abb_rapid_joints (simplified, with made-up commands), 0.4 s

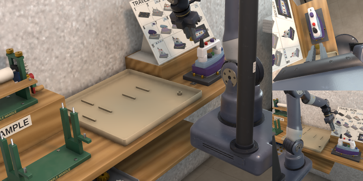R joints 9 11 99 -27 65 85, 413 -146 224, 5 -42 -90, -99 -12 -1, 16. Torso joints 512. Base. Camera -758 1189 850, 68 -59 -44, -68 -73 -8
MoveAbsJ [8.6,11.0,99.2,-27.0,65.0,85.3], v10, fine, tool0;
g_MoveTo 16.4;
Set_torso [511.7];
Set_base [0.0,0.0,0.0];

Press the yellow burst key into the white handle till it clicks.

MoveAbsJ [24.3,15.0,93.1,-25.1,61.3,70.3], v300, fine, tool0;
g_MoveTo 7.8;
Set_base [-0.1,0.1,0.0];
